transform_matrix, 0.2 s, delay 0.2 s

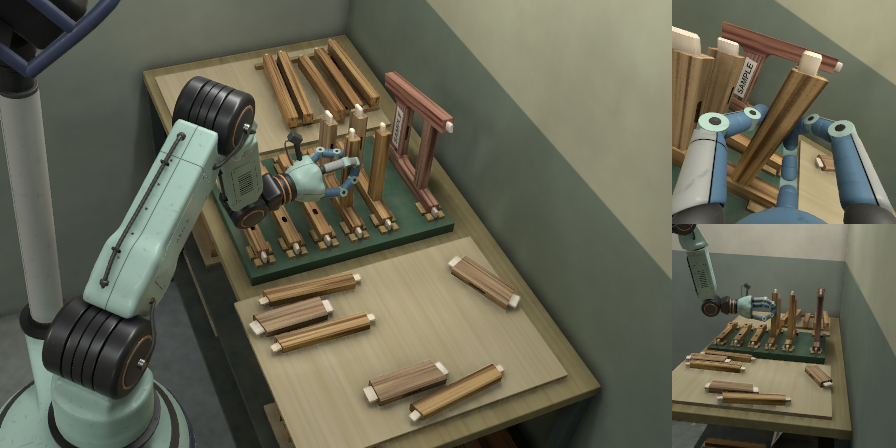R 555 391 183, 98 18 -2, 18 -98 -1, 21, tips 0 -28 146, 6 13 140, -6 13 140. Base. Camera -34 -730 1315, 31 62 -72, 92 -39 7
matrix: 0.016 0.178 0.984 0.555 -0.003 -0.984 0.178 0.391 1.000 -0.006 -0.015 0.183; gripper: 0.021; thumb: 0.000 -0.028 0.146; index: 0.006 0.013 0.140; middle: -0.006 0.013 0.140
base: 0.000 0.000 0.000

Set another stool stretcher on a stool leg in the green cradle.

matrix: 0.018 0.178 0.984 0.555 -0.002 -0.984 0.178 0.390 1.000 -0.005 -0.017 0.172; gripper: 0.006; thumb: 0.000 0.005 0.129; index: -0.010 -0.006 0.125; middle: 0.011 -0.006 0.125
